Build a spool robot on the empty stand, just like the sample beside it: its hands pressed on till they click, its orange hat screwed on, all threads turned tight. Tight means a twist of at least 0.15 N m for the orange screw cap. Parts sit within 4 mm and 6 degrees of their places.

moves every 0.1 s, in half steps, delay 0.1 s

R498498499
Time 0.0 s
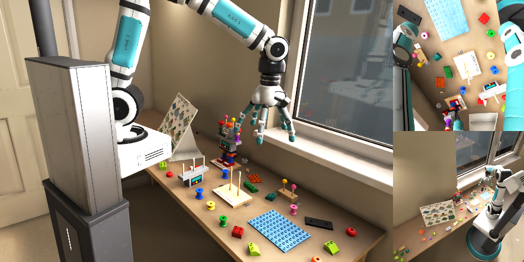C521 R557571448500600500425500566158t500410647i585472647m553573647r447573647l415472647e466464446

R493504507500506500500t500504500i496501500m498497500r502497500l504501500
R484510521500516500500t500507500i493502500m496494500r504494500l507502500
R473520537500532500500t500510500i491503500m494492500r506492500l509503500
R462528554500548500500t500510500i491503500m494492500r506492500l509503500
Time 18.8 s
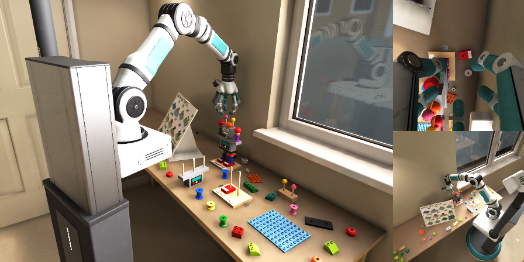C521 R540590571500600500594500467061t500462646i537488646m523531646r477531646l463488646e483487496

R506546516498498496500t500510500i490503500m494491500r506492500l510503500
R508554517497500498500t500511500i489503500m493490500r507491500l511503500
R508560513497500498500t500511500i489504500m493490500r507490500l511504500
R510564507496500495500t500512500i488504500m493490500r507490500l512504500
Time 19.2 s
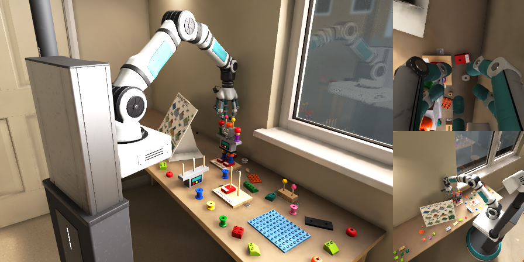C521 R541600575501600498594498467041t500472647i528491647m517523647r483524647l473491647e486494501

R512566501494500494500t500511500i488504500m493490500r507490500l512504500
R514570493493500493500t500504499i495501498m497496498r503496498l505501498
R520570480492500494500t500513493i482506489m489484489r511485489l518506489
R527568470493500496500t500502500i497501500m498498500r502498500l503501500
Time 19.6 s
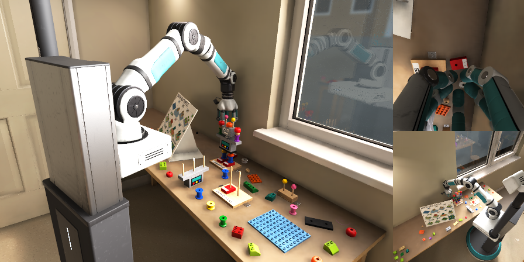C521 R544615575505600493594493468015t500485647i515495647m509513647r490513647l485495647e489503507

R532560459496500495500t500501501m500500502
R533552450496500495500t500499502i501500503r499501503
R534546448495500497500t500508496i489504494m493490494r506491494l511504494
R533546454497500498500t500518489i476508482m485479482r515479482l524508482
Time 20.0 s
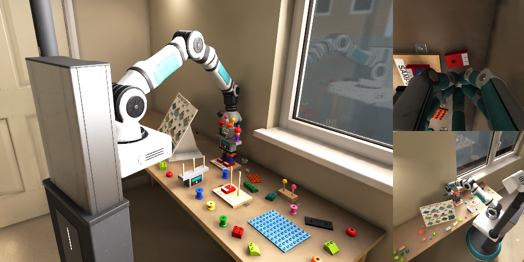C521 R550629567508599488594489468011t500487646i512496647m507510646r492511647l488496647e494509508

R525548462t500501500i497501499m499498499r502498499l503501499
R519546472499500497500t500501500i498501500m500499500r501499500l502500500
R512544479t500500499i499501500m499499500l501500500
R508538488t500499501i502500501m500501501r500500501l498499501
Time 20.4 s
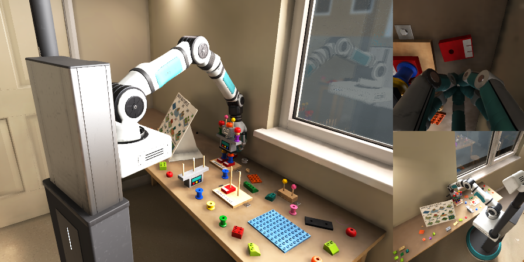C521 R556640559509599487594487468007t500488646i510496646m506509646r493509646l490497646e498514507

R502530494t500499500
R498522499i501500500
R496516502t500501500
R494508506
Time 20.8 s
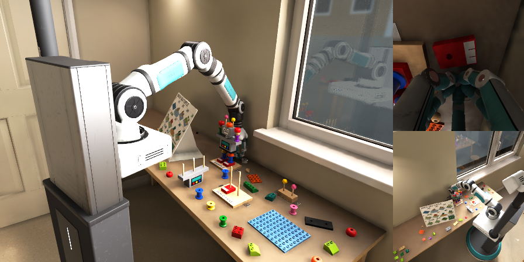C521 R557647558510599486594486468010t500487647i512496647m507510647r492510647l488496647e500518508

R491502511500498500500i499500500
R488498514
R485498516
R483498518
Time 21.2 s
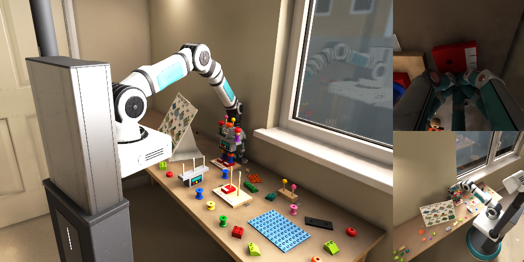C521 R555648560510599486594486469009t500487647i512496647m507510647r492510647l488496647e499520509

R481498521
R479498524500498500500
R473498526500496500500
R472498525499494502500
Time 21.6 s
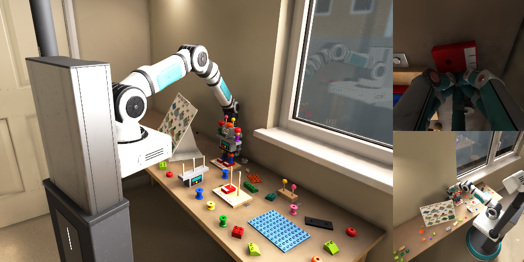C521 R551649565510599486594486469009t500487647i512496647m507510647r492510647l488496647e497521512

R471498522497488501500
R472498520497484501500
R471498519496484502500
R470498516496484502500
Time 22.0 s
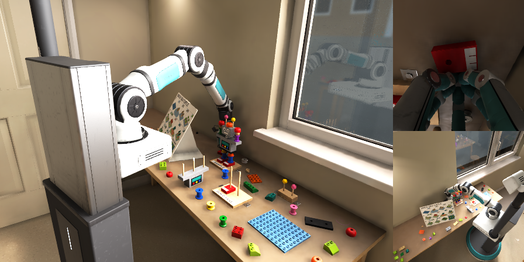C521 R545648571511598485596486478009t500487647i512496647m507510647r492510647l488496647e493522515

R470498516496484499500
R475496512496486499500
R487484506497492501500
R498472499
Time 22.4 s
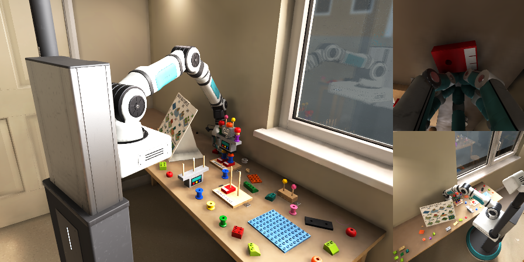C521 R539648575512598483598486489009t500487647i512496647m507510647r492510647l488496647e490523517

R503476495
hold
R499498497
hold
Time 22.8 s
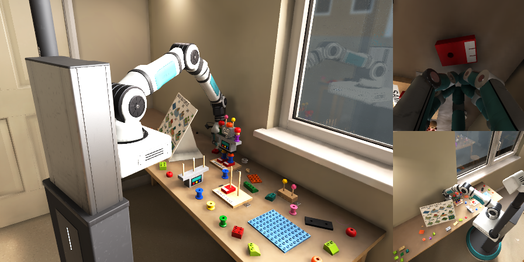C521 R539644575512598483599486491009t500487647i512496647m507510647r492510647l488496647e489520517

R498496499502502501500t500500499i501500500m500501500r500501500l499500500
R496482502506510502500t500496500i504499500m502504500r498503500l496499500
R492466509512524503500t500493500i507498500m504506500r496506500l493498500
R487452516520542506500t500490500i510497500m506508500r494508500l490497500
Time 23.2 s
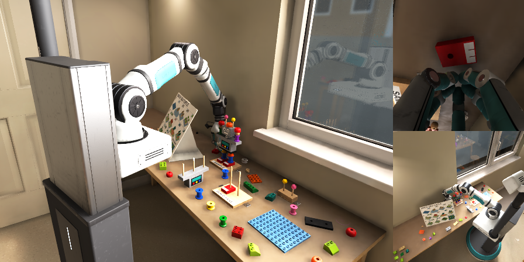C521 R538643575511598484598487487011t500486647i513496647m507511647r492511647l487496647e489519516

R483446518525554509500t500489500i511496500m508510500r493510500l489496500
R482454517519546510500t500489500i512496500m508510500r493510500l488496500
R485470512513532509500t500489500i512496500m508510500r493510500l488496500
R488500504507516504500t500489500i512496500m508510500r493510500l488496500
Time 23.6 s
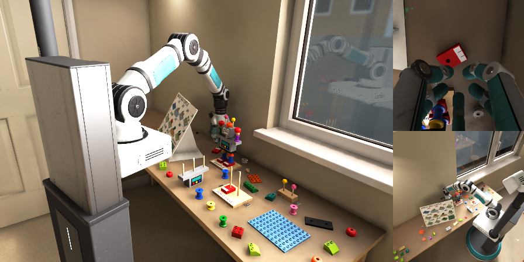C521 R534633580502600497589497454036t500474647i524492647m515521647r485521647l476492647e488510512

R493522496503506502500t500489500i511497500m507509500r493509500l489497500
R496520495
hold
R499498497i502499500
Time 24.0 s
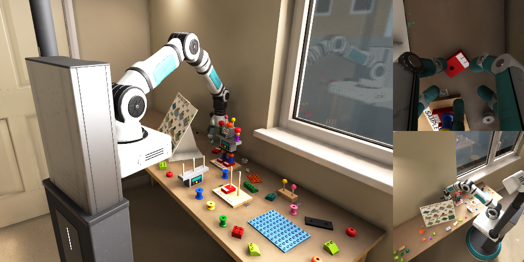C521 R533636580500600500585500447062t500461647i537488647m523531647r477531647l463488647e489510512

hold
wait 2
R501498496
R501496496
hold
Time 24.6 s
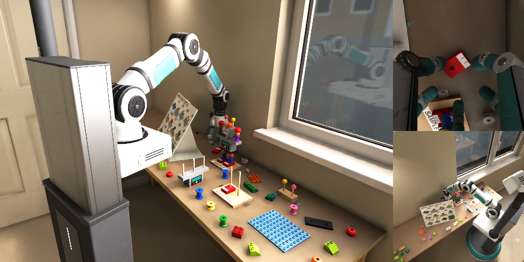C521 R532636580500600500585500447065t500459647i539487647m524532647r476532647l461488647e489510512

hold
hold
R501506496
R501516496
R501522498
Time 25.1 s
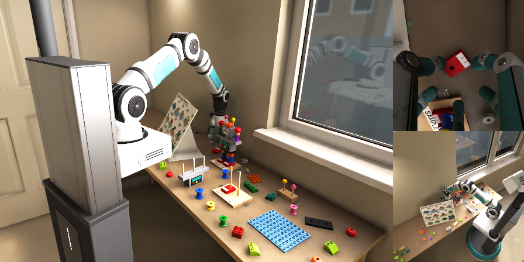C521 R532636580500600500585500447065t500459647i539487647m524532647r476532647l461488647e489510512

R501526498
R499532497
R501536498
R501530498
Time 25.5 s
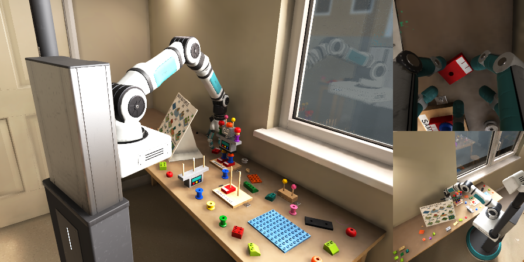C521 R533642580500600500585500447065t500459647i539487647m524532647r476532647l461488647e490514514

R499520497
R499508497
hold
hold
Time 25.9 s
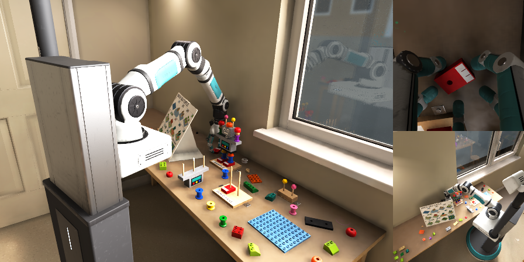C521 R533648580500600500585500447065t500459647i539487647m524532647r476532647l461488647e491518515

Ri490503500l510503500
Ri493502502l507502502
Ri493502502l507502502
Ri493503501l507502501
Ri493503501l508502501
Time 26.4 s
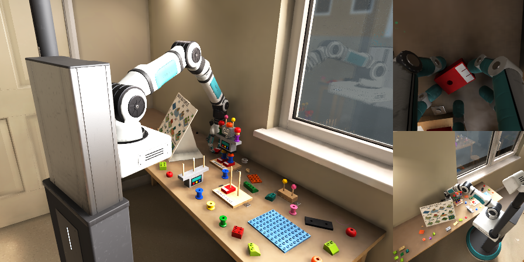C521 R533648580500600500585500447065t500459647i533489648m524532647r476532647l467490648e491518515

Ri493503501
Ri492502501l508501501
Ri492500501
Ri491499500l508500501
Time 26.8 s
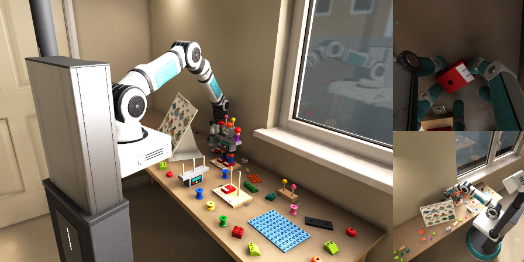C521 R533647580500600500585501447065t500459647i531491651m524532647r476532647l469491651e491518515

Ri488499498l511500499
hold
R499500497498498499500
hold
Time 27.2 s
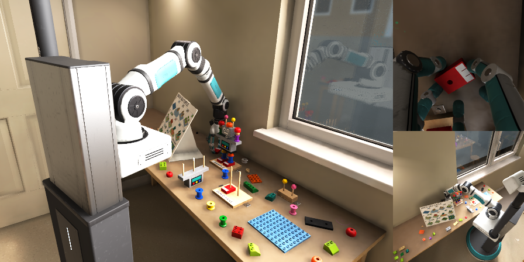C521 R533647580500600500585501447065t500459647i531490653m524532647r476532647l469490654e491518515

R499500497500500500500
R499496497
R499478497
R499452497500498500500
